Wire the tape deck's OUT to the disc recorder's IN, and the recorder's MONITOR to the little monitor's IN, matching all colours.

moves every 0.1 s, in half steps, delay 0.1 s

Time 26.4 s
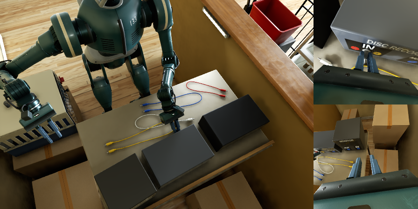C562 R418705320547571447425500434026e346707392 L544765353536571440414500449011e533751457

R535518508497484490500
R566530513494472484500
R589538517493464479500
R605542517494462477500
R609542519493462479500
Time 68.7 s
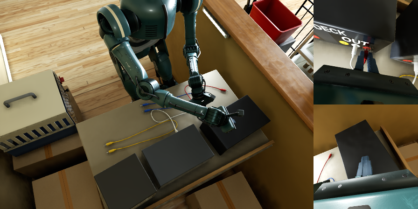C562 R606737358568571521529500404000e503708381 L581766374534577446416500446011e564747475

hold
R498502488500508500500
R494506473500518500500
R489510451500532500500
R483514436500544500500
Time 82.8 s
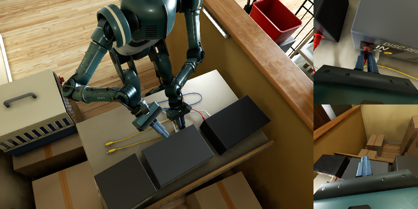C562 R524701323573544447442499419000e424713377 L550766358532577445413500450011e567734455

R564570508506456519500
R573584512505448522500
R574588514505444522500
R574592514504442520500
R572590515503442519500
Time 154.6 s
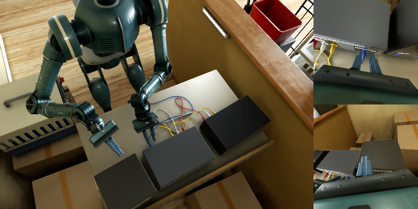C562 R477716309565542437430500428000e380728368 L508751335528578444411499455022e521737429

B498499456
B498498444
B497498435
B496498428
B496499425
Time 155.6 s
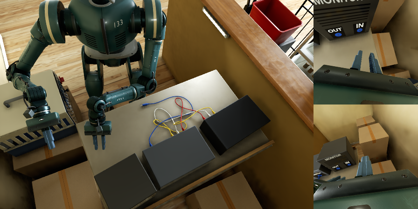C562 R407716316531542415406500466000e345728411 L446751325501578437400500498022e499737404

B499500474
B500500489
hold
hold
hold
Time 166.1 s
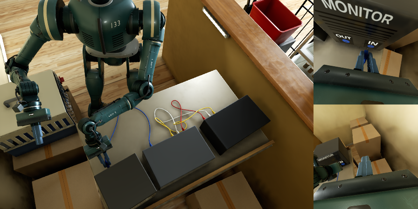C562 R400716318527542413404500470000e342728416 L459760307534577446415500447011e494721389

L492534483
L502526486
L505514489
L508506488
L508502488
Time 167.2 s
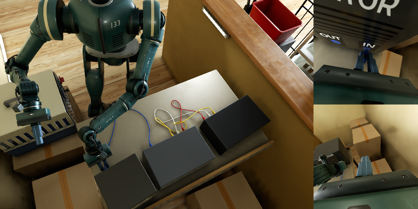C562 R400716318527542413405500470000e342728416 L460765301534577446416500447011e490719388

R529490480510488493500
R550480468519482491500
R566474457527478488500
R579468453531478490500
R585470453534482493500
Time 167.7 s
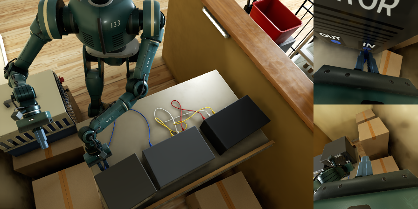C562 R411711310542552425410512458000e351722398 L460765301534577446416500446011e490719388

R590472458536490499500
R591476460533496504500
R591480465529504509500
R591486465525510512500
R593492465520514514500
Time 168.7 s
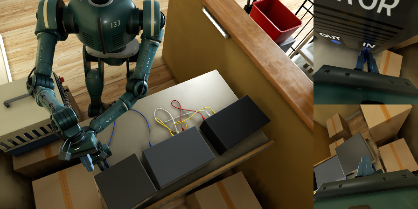C562 R459707291525581446404513476000e402694371 L460765301534577446416500447011e490719388

R559570468478508510500
R546574472476502509500
R527562479481500507500
R517546488487498505500
R507532494
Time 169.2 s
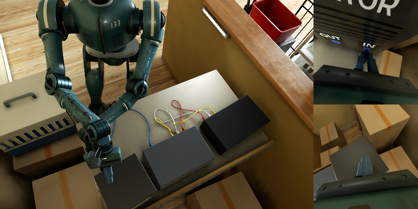C562 R472723284515572432402501479000e412698374 L460765301534577446416500446011e490719388

R501530498
R500532500
R500534500
R499528502
R499518502
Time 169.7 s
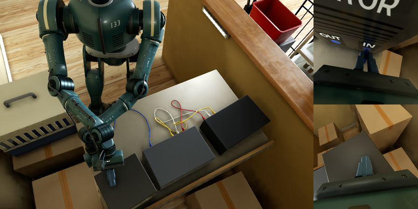C562 R472731284515571431402500478000e412702375 L460765301534577446416500447011e490719388

R499518502
hold
hold
R494518499
hold
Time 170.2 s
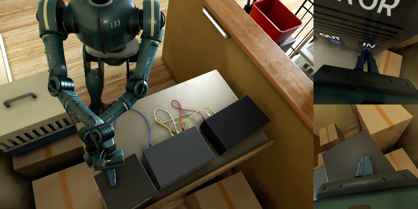C562 R472731284516569430402500478000e411703375 L460765301533577446415499447011e490719388

hold
L505500494
L509500489499500497500
L511500485497500497500
L513500482
L514500480
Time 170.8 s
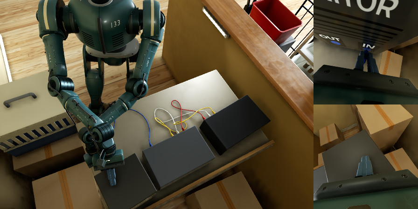C562 R472731284516570430402500478000e411703376 L460765300534577446415500447011e489718388

L514498480495500498500
L513498482495500498500
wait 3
L513500482
L513500482492500494500
L513502482488500492500
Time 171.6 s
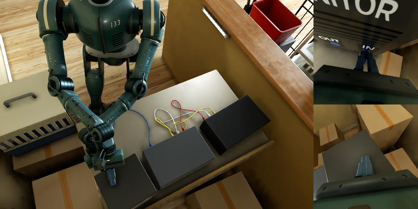C562 R472731285516570430402500478000e411703375 L460766300535576446416500447011e489717387

L513500482491498496500
L513500482496496498500
L515500482498500499500
L515500482498506499500
L515498482499504502500
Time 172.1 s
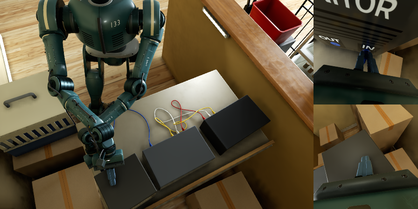C562 R472731284516570430402500478000e411703375 L460766300535576445415500447011e489718387

L515498482503498503500
L515498482500498500500
L513500486494500495500
L507500494495500498500
L500502504500500500500
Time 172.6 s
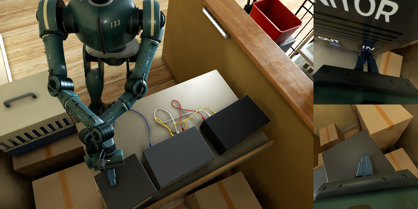C562 R472731284516570430403500478000e411703375 L460766300533577446415500447011e489717387

L499502506
hold
hold
L502502501501498498500
L505500498
L507500494499498497500
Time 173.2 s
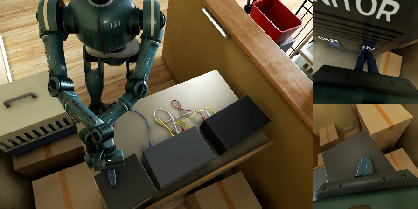C562 R472731284516570430402500478000e411703375 L460766300534577446415500447011e489718387

L509500489
L513498486496498498500
L515498482
L515498482498500499500
L515496482502500501500
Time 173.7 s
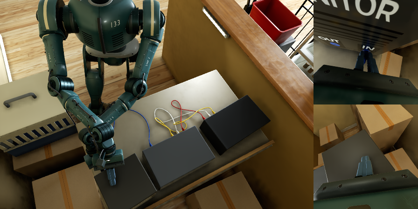C562 R472731285516570430402500478000e411703376 L460766300534578447415500447011e489717387

L515496482498498499500
L515496482493496497500
L515496481492500494500
L515498482492504494500
L515498482490504493500
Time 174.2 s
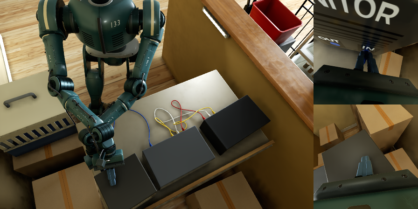C562 R472731284516570430402500478000e411703375 L460766300533579448415500447011e489717387

L515500482486500492500
L515500482491498496500
L514500484498498499500
L507500494502498501500
L501502503502500501500e510498498
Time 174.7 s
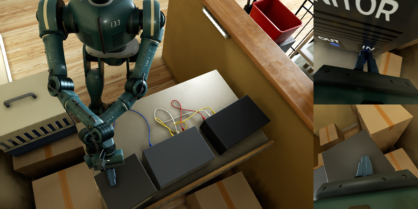C562 R472731284516570430402500478000e411703375 L461766300534577446415500447011e489717387

L500502504502500501500
L500502504
hold
hold
L500502504502498501511
hold
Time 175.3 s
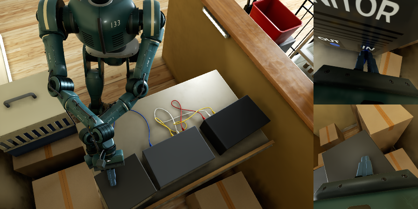C562 R472731284516569430403500478000e411703375 L461765300533577446415500447011e490717387

hold
hold
R496514498 L499498502
R496506498 L496486505
R496494498 L494470508
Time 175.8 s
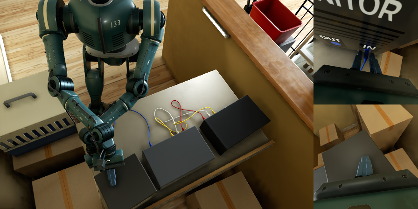C562 R472731284516570430402500478000e412702375 L460765301534578447416500446022e491718387

R498478499 L494448508
R500464500 L496440509
R502460501 L498448505
R502466501 L499466502
R502472501
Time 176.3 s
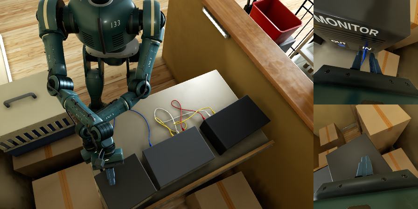C562 R472724284515571431402500478000e412699374 L459752303533578447416499446022e493716386

R502482501 L500496500
hold
hold
hold
R499486502503500499540e498486495
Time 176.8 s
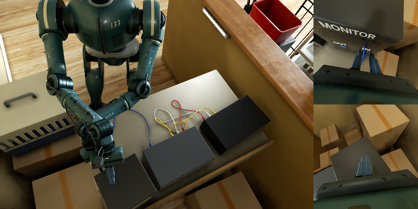C562 R472721284515571431402500478000e412698374 L459751303534578447416500446022e493716386

R498468504504502500540e498476495
R494442508507504499540e502464492
R493424516510504498540
R491410524509504495540
R488412532506504496532
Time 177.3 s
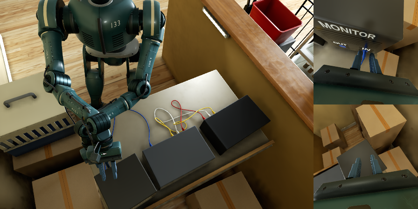C562 R471705288515575435402503481037e412689372 L459751303534578447416500446022e493716386

R479428545503502497500
R473444558500500500500
R470480561497496503500
R471510555493494506500
R477530536491496505500
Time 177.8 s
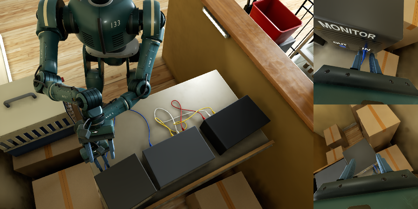C562 R464694302515574434402502479060e401693371 L459751303534578447416500446022e493716386

R486530520490498502500
R494520508e479518503
hold
R500502500
hold
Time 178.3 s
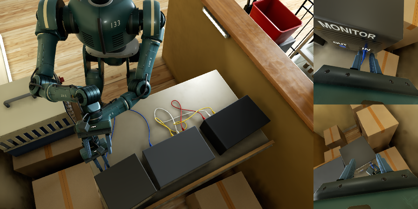C562 R462698304515571431402500479060e396697372 L459751303534578447416500446022e493716386

L500502500498500499538
L501508507495504498500
L501516518490508493500
L502518538483514490500
L500516557478520490500
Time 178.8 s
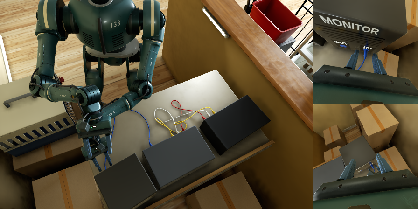C562 R462699304515571431402500479060e396697372 L459754307534572439413500451049e498722389

L503504574484524493500e573550533
L505488579490526493500e575536528
L510474579498528495500e572524524
L513464577505528498500e568514520
R500498500 L518454567510526502500e560500512
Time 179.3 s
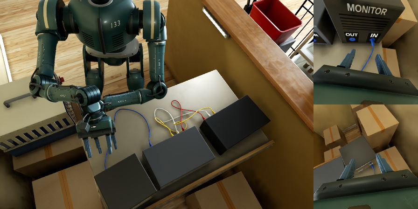C562 R462699304515571431402500479060e396697372 L461750327520565427404501474060e517731396

L519450555514524502500
L515458533514518502500
L510468518513512501500
L504482506
L502492501
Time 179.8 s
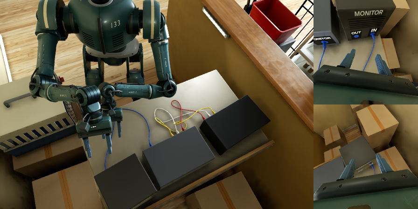C562 R462698304515571431402500479060e396697372 L464740336509573432401501488060e525730397

hold
hold
hold
hold
hold
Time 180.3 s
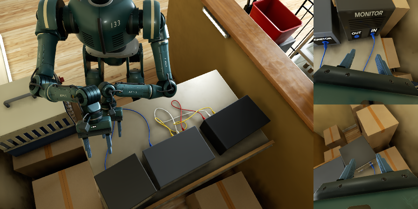C562 R462698304515571431402500479060e396697372 L465740336509573432401501488060e525729397

hold
hold
hold
hold
hold
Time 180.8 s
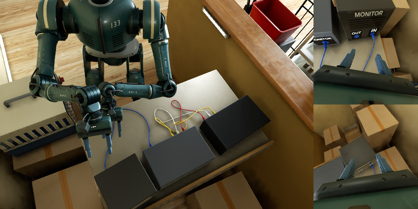C562 R462698304515571431402500479060e396697372 L464740336509573432401501488060e525729396

done
